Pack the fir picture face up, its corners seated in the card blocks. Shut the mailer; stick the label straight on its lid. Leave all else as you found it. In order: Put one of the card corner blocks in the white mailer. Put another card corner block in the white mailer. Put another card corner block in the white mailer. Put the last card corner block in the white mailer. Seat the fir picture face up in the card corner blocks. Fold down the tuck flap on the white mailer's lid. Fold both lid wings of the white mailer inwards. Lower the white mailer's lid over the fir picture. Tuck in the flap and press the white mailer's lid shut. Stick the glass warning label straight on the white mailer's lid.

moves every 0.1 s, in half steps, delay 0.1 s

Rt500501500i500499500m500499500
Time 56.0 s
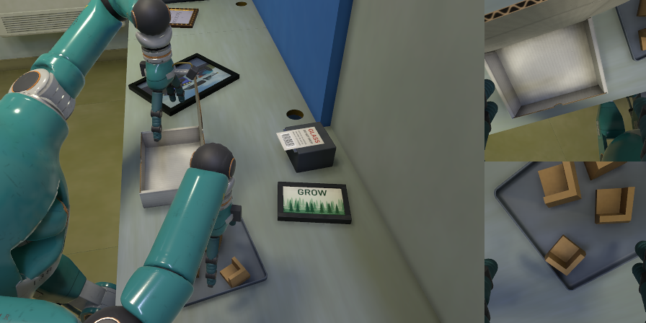C544 R488676368500600501519499598126t500425646i512574647m488574647e461628298 L457644437500600500481500402126t500575645i512426647m488426647e421604501

R505500494500502500500t500509500i500491500m500491500
R517498485501508499500t500512500i500488500m500488500
R534496466503516497500t500511500i500489500m500489500
R554494449504524496500t500508499i500490499m500490499
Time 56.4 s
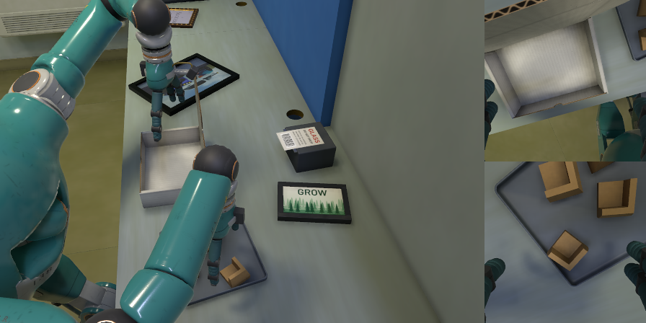C544 R490676366501600501523499597112t500435646i512564647m488564647e461628297 L456644437500600500481500402126t500575645i512426647m488426647e421604501

R567494434504532496500t500507500i500489500m500489500
R575492425505536494500t500506500i500489500m500489500
R581490422505538494500t500506500i500488500m500488500
R581490422507538493500t500507500i500489500m500489500
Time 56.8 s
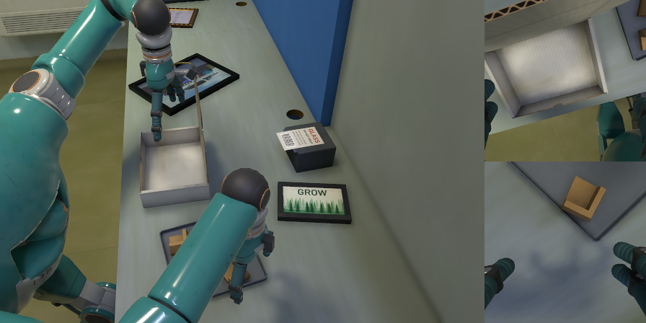C544 R506674352505600504545494589092t500443646i512552647m488552647e459628290 L457644437500600500481500402126t500575645i512426647m488426647e421604501

R581492422508536494500t500507500i500489500m500489500e495492482
R579492421507536496500t500508500i500488500m500488500e495486487
R575492428507536496500t500509500i500488500m500488500
R570494434507532496500t500509500i500488500m500488500
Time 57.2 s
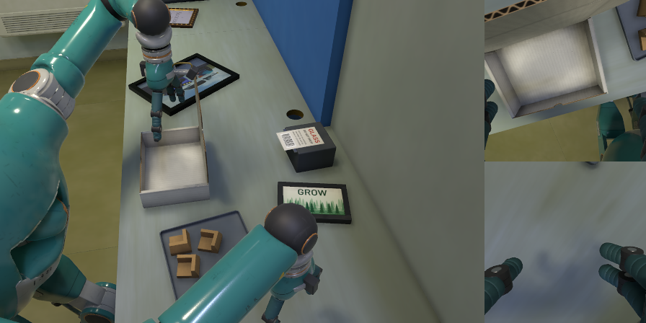C544 R524673335510599508568487572070t500451646i512539647m488539647e458626286 L456644437500600500481500402126t500575645i512426647m488426647e421603501

R558492447507526496500t500509500i500488500m500488500
R537496463504518496500t500509500i500488500m500488500
R519498482501510499500t500512500i500488500m500488500
Rt500512500i500494500m500494500
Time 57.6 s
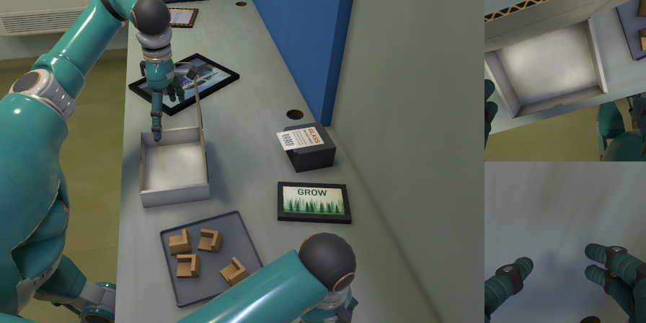C544 R535671325514598510579483559046t500462646i512525647m488525647e459625288 L457644437500600500481500402126t500575645i512426647m488426647e421604501

R501500499t500512500i500495500m500495500
Rt500513500
R500500500t500504499i500495499m500495499
Rt500510496i500490497m500490497
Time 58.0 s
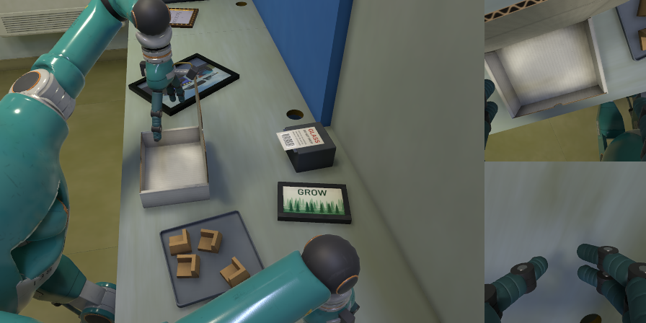C544 R535671324514599510579483558025t500476646i512519647m488519647e459625289 L457644437500600500481500402126t500575645i512426647m488426647e421604501

Rt500503499i500498499m500498499
Rt500510497i500495498m500495498
Rt500500502i500505502m500505502
Ri500504501m500504501
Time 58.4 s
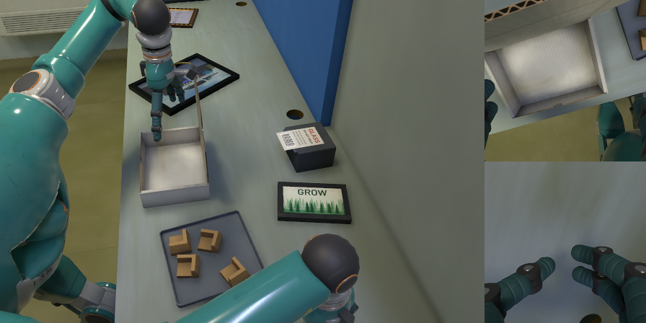C544 R535671325514599510579483558013t500483643i512513645m488513645e459625289 L457644437500600500481500402126t500575645i512426647m488426647e421604501

hold
hold
B499501500
B495504500
B488510500
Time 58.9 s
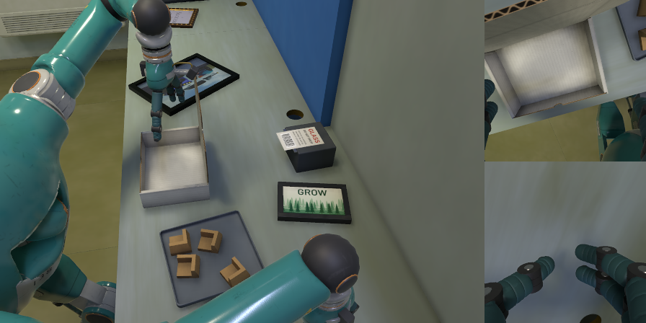C544 R535671325514599510579483558019t500481646i512518646m488518646e459625289 L456644437500600500481500402126t500575645i512426647m488426647e421604501

R499498504 B479516500
R497496506 B471522501
B465528501
B461531501
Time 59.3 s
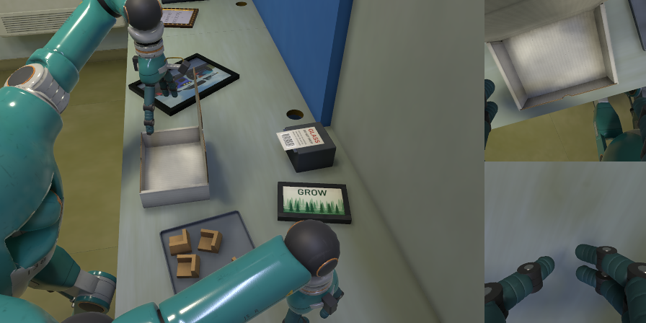C544 R528672333513599510579483558019t500481646i512518646m488518646e452625297 L450644445500600500481500402126t500575645i512426647m488426647e414604509

B458533500
B457534500
B457534500
B460532501
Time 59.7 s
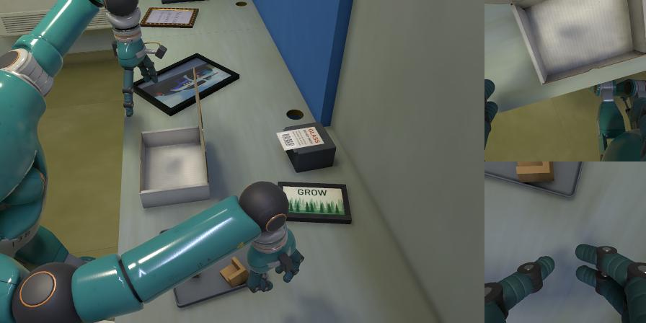C544 R513671350514599510579483558019t500481646i512518646m488518646e437625314 L434644462500600500481500402126t500575645i512426647m488426647e399604526

B464529501
B470524501
B476519500
B484512500
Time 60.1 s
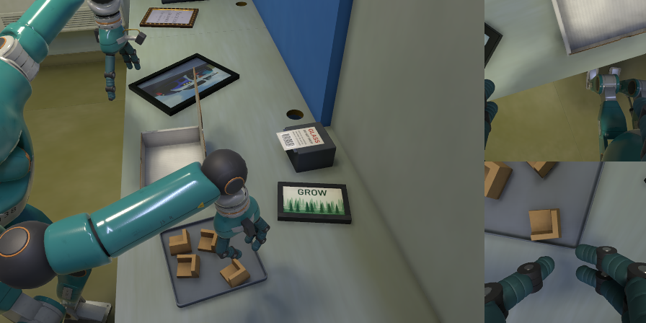C544 R500671367514599510579483559019t500481646i512518646m488518646e424625330 L421644479500600500482500402126t500575645i512426647m488426647e385604542

B493506500
hold
hold
hold
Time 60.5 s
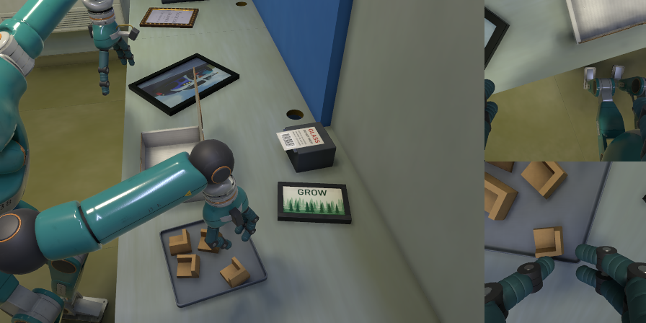C544 R496671371514599510579483559019t500481646i512518646m488518646e420625334 L417644483501600500482500402126t500575645i512426647m488426647e381604546

hold
hold
hold
hold
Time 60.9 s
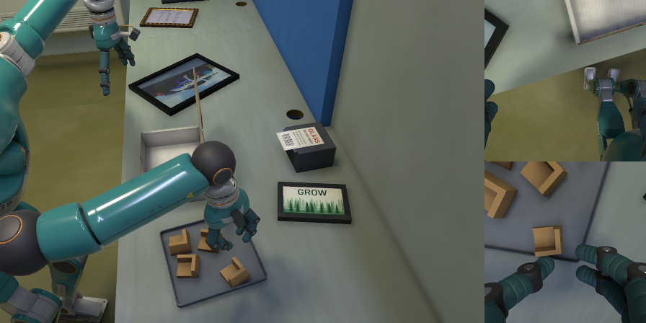C544 R496671370514599510579483559019t500481646i512518646m488518646e421625334 L417644482500600500482500402126t500575645i512426647m488426647e381604546

R501500499 L506508500497500500500
R501502499 L513516498494500500500
R503508497 L524530498490500502500
R503518494 L532542498486500503500
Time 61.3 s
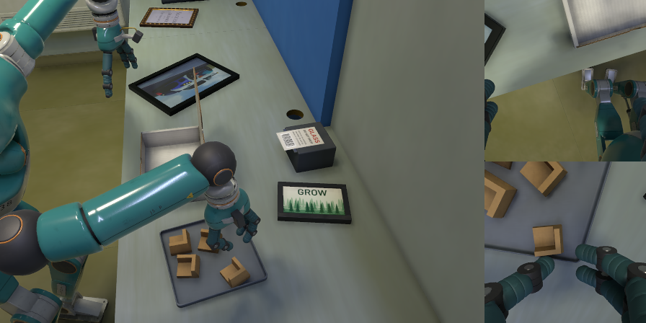C544 R497671370514599510579483559019t500481646i512518646m488518646e421625334 L419645482500600498482498402126t500575645i512426647m488426647e381604546

R501530496 L535546497483500503500
R501538499 L535546497483500503500e499512504
R500534500 L527534498487500502500e503514503
R500524500 L517520497492500500500e501506501
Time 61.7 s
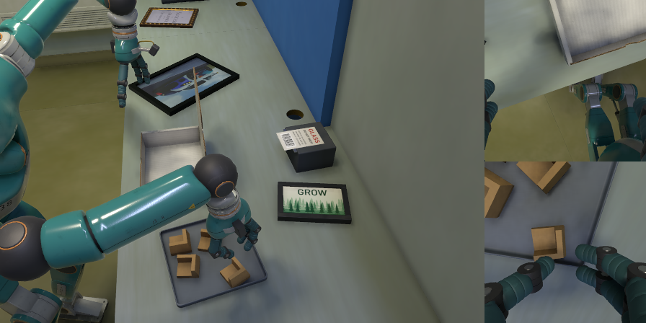C544 R497677369514599510579483559019t500481646i512518646m488518646e421628334 L426655481497599487482486403126t500575645i512426647m488426647e380606547

R500512500 L507510498
R500504500
hold
hold
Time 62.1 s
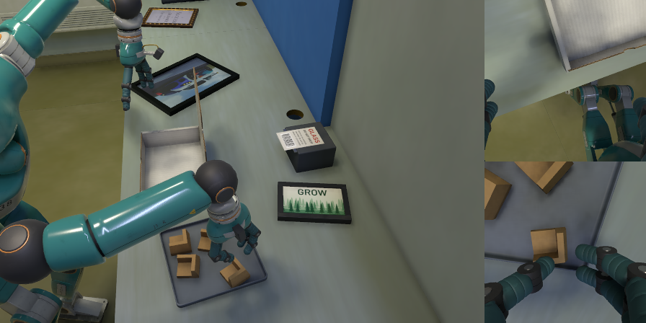C544 R497681369514599510579483559019t500481646i512518646m488518646e420630334 L428658481497598483482483403126t500575645i512426647m488426647e381606547

hold
hold
R501500499
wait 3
R500508500
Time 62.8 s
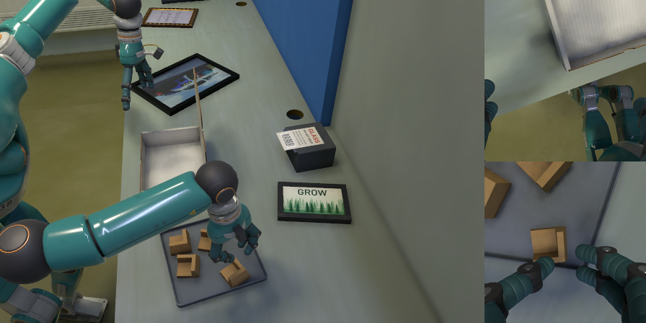C544 R497681369514599510579483559019t500481646i512518646m488518646e420630334 L428658481497598483482483403126t500575645i512426647m488426647e380606547

R501518501
R500530503
R500538503500498500500
R501540501
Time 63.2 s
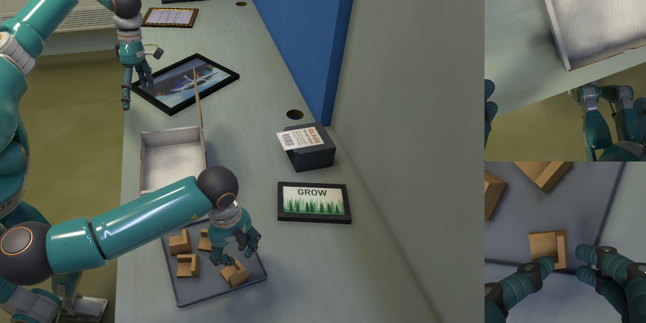C544 R497685370513599510579483559019t500481646i512518646m488518646e420631334 L428658481497598483482483403126t500575645i512426647m488426647e380606547

R501532501
R500524500
R500516500
hold
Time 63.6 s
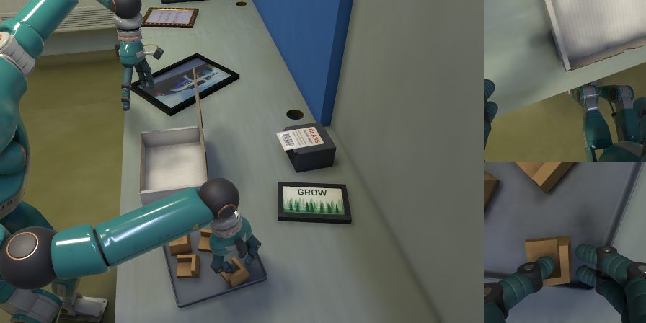C544 R498692370513599510579483559019t500481646i512518646m488518646e420635335 L428658481497598483482483403126t500575645i512426647m488426647e380606547

hold
hold
R500500500t500505500i500496500m500496500
hold
Rt500505500i500496500m500496500
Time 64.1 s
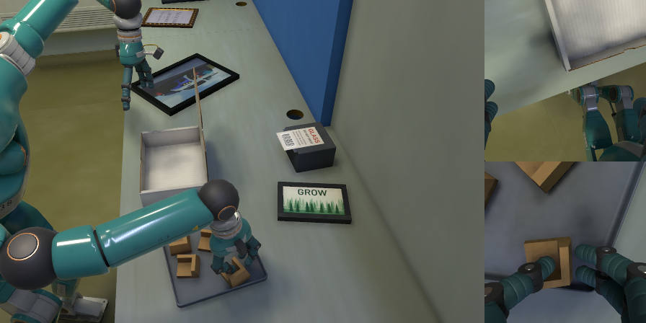C544 R498692370514599510579483559016t500483646i512516646m488516646e420636335 L428658481497598483482483403126t500575645i512426647m488426647e380606547

Rt500505500i500496500m500496500
Rt500505500i500496500m500496500
Rt500505500i500496500m500496500
Rt500501500i500500501m500498500
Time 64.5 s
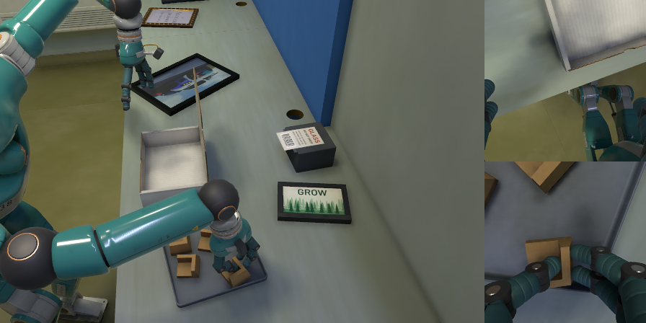C544 R498692370514599510579483559007t500488646i512512647m488512647e420636335 L428658481497598483482483403126t500575645i512426647m488426647e380606547

Rt500503498i500498499m500498499
Rt500507497i500495498m500496498
Rt500509496i500493497m500494498
R500494500m500494497
R500482500t500509496i500493497m500493497
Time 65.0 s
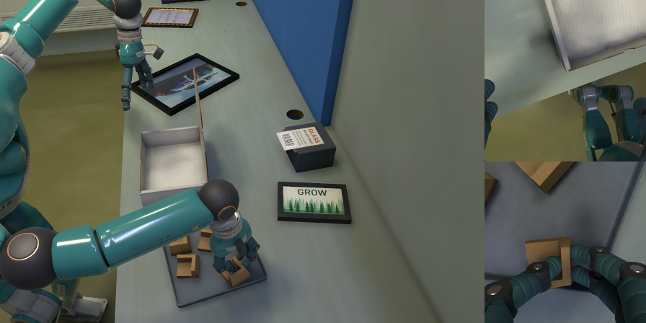C544 R498692370514599510579483559005t500489645i512512647m488512646e420636335 L428658481497598483482483403126t500575645i512426647m488426647e380606547

R499462501
R496444504m500494498
R482438516500504500500
R463448534500508500500e494476475
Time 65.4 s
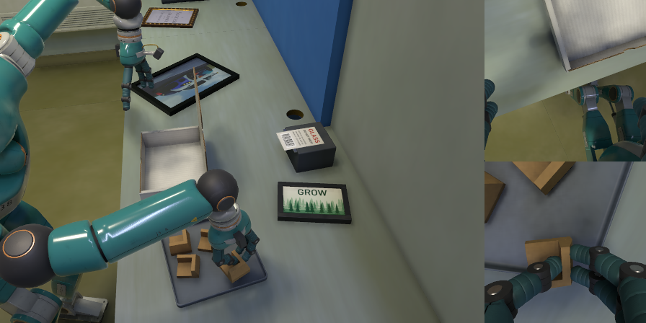C544 R497685370514599510579483559005t500490645i512511646m488511646e420632334 L428658481497598483482483403126t500575645i512426647m488426647e380606547

R442462553500512500500e491486469
R426480562500514500500e491496469
R414490565500516500500e492502476
R411492562500518500500e494500483
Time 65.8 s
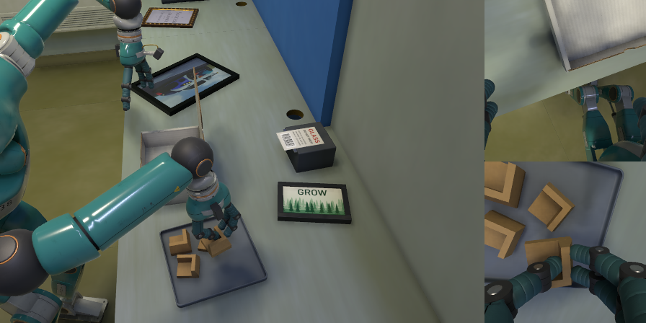C544 R485676380515598509583482553005t500490645i512511646m488512646e419629328 L428658481497598483482483403126t500575645i512426647m488426647e380606547

R417490565500520500500
R426486573500520503500
R440482584501522501500
R456484593501522501500
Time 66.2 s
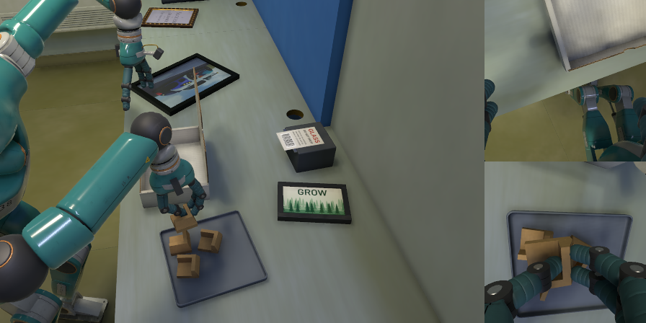C544 R467674394516598507590483540005t500490645i512511646m488512646e419629328 L428658481497598483482483403126t500575645i512426647m488426647e380606547

R474490601500520500500
R489496608500518500500
R499504606500516500500e512488601
R503510605500514500500
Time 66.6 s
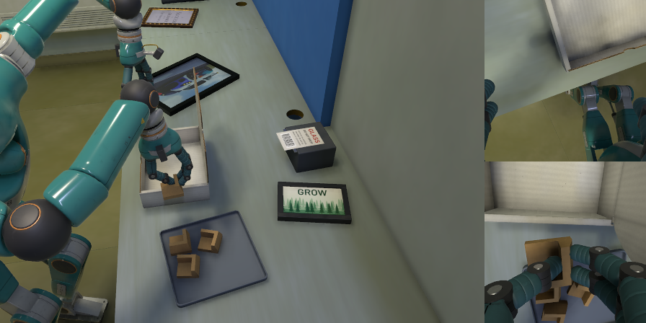C544 R460672416517598504595483526005t500490645i512511646m488512646e423628345 L428658481497598483482483403126t500575645i512426647m488426647e380606547

R506510588501512499500
R506508561501508499500
R507504534501506499500
R503502514
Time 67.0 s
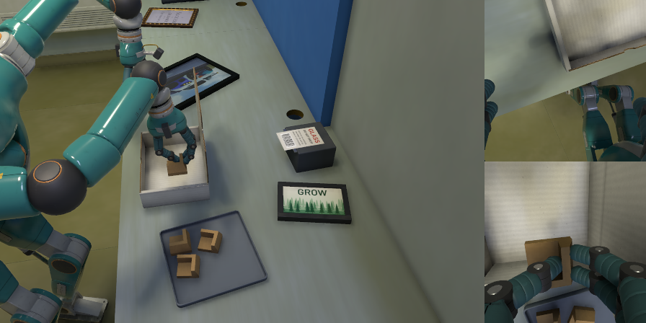C544 R461674435517599502597483517005t500490645i512511646m488512646e423626364 L428658481497598483482483403126t500575645i512426647m488426647e380606547

R500500503
hold
hold
R499516499
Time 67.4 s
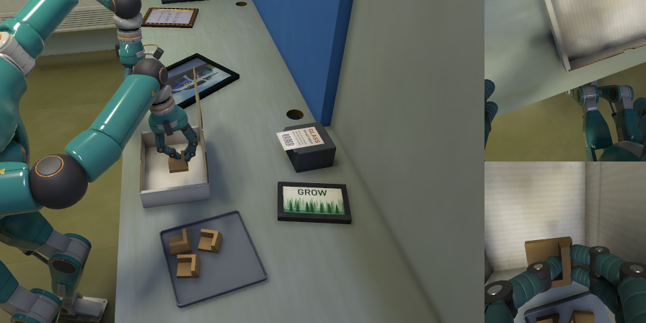C544 R461674436518598503597482516005t500490645i512511646m488512646e422626366 L428658481497598483482483403126t500575645i512426647m488426647e380606547

R499534499
R499554499
R496566499
R496562499
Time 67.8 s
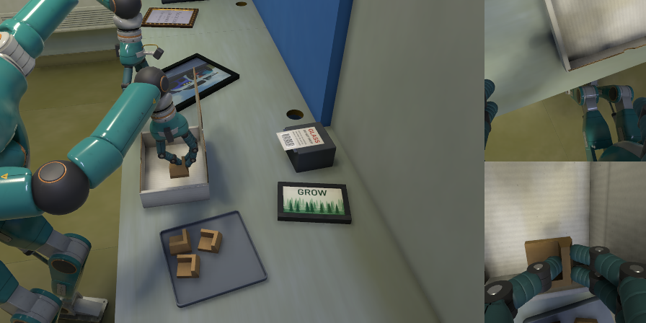C544 R461680436517598503597482516005t500490645i512511646m488512646e422630365 L428658481497598483482483403126t500575645i512426647m488426647e380606547

R499548499e498520496
R500532500
R501518499
R500510500
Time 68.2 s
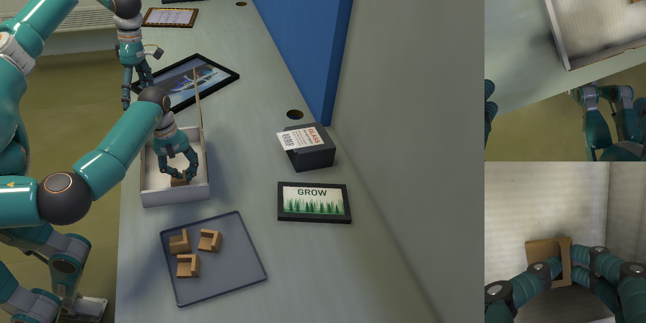C544 R461691436518598503597482516005t500490645i512511646m488512646e422636365 L428658481497598483482483403126t500575645i512426647m488426647e380606547

hold
R500500500
hold
Rt500506498i500495498m500495498
R500498500t500502499i500498499m500498499
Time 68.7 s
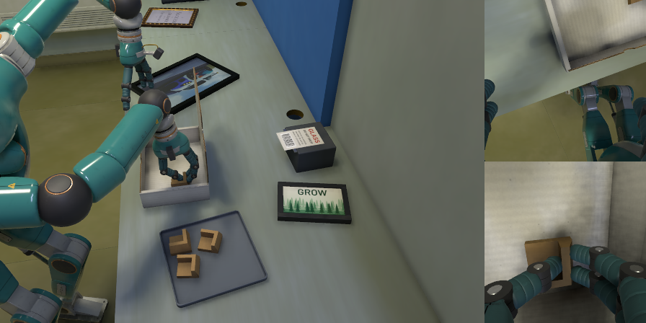C544 R461693436518598503597482516005t500490645i512511646m488512646e422636365 L428658481497598483482483403126t500575645i512426647m488426647e380606547

R500494500t500499500i500501500m500501500
R500490500501498501500t500498500i500502500m500502500
R499484499t500497500i500503500m500504500
R489474500500500503500t500496500i500504500m500505500
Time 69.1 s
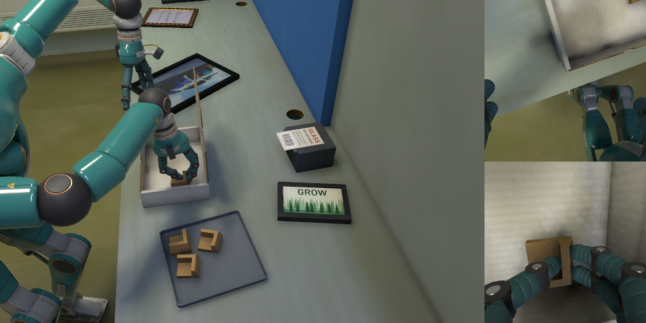C544 R461691436517598504597483517008t500488646i512513646m488513646e422636365 L428658481497598483482483403126t500575645i512426647m488426647e380606547

R475472504499500504500t500494500i500505500
R456488506497500509500i500503500
R448508506499500510500i500502500
R463526504499500507500
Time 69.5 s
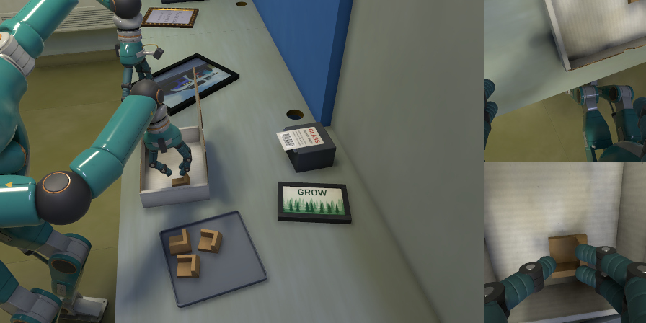C544 R454687437513599502598487517018t500482646i512517646m488517646e422634364 L428658481497598483482483403126t500575645i512426647m488426647e380606547

R490532499499500501500
R511524494501500493500
R524512489502500486500
R531506488504500481500
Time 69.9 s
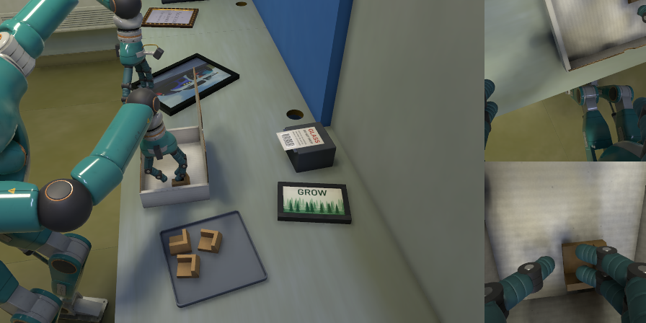C544 R453693436515599503597485517019t500481646i512518646m488518647e422638363 L428658481497598483482483403126t500575645i512426647m488426647e380606547

R535504489504500481500e502494480
R536504487504500481500
R536504487502500480500
R528504491502500483500
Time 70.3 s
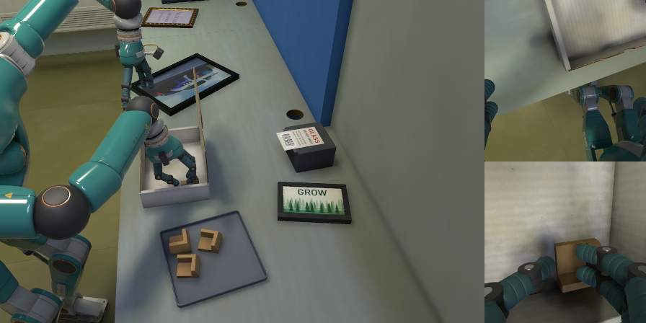C544 R460694433528596505594471516019t500481646i512518646m488518646e422638359 L428658481497598483482483403126t500575645i512426647m488426647e380606547

R521502495502500489500
R513500495
hold
hold
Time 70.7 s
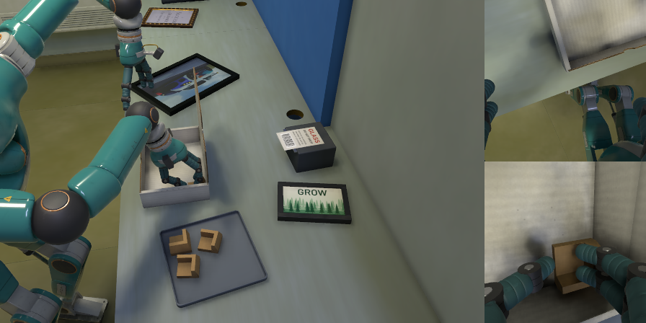C544 R464694432535594506592465516019t500481646i512518646m488518646e422638357 L428658481497598483482483403126t500575645i512426647m488426647e380606547

hold
R496492502499500501500
R492480503499500507500
R486462506498500514500
R482446502496500519500 L497500500
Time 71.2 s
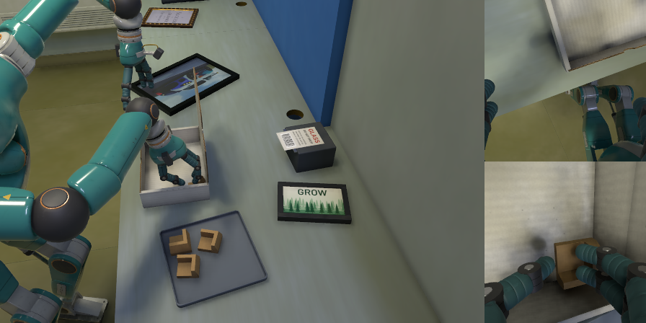C544 R463692433533594506593467516019t500481646i512518646m488518646e423637357 L428658481497598483482483403126t500575645i512426647m488426647e380606547

R477438492498502520500
R478436477498506520500
R484448450498512514500e502468463
R495456424499514507500
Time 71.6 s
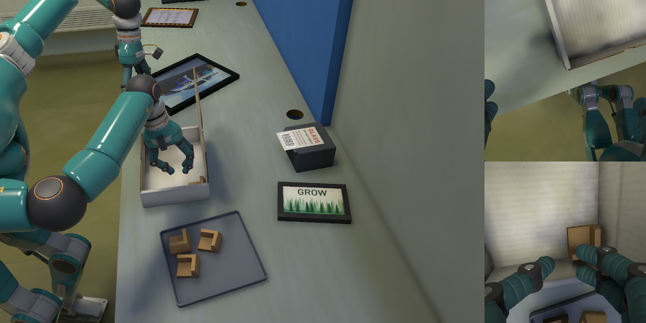C544 R458678429518598503597482514019t500481646i512518646m488518646e423631358 L428658481497598483482483403126t500575645i512426647m488426647e380606547

R508462406499516504500
R522464400499516501500
R536470403500516500500
R549476409500516500500
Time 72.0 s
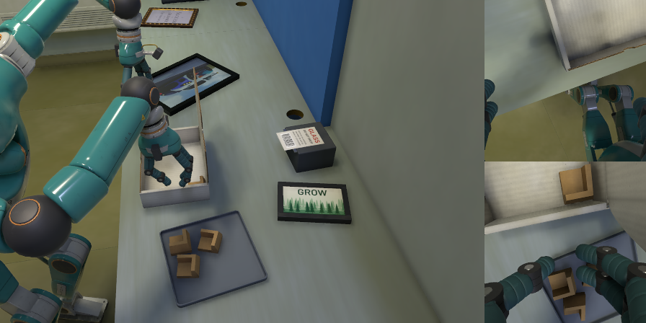C544 R461670409516599501599484502019t500481646i512518646m488518646e422626343 L428658481497598483482483403126t500575645i512426647m488426647e380607547

R560490416499518499500
R565506424499518499500
R566524438499518499500
R559538451499516499500
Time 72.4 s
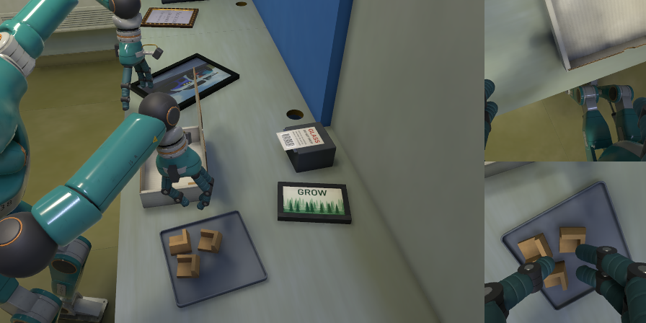C544 R473668393517599499598483491019t500481646i512518646m488518646e420625334 L428658481497598483482483403126t500575645i512426647m488426647e380607547

R543548469499510499500e500514503
R526548484
R511538494501502499500
R504528498500502500500
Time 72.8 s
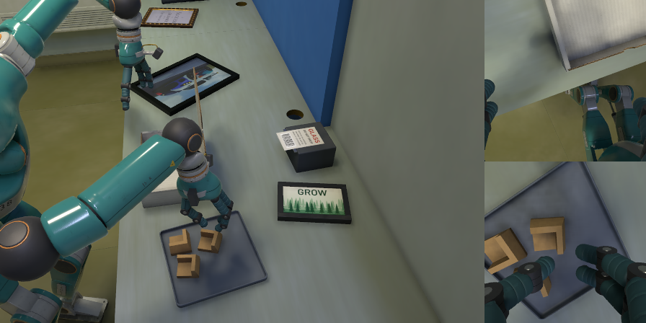C544 R483678385517599497597483483019t500481646i512518646m488518646e421628334 L428658481497598483482483403126t500575645i512426647m488426647e380606547

R501512501
hold
hold
hold
R500508500
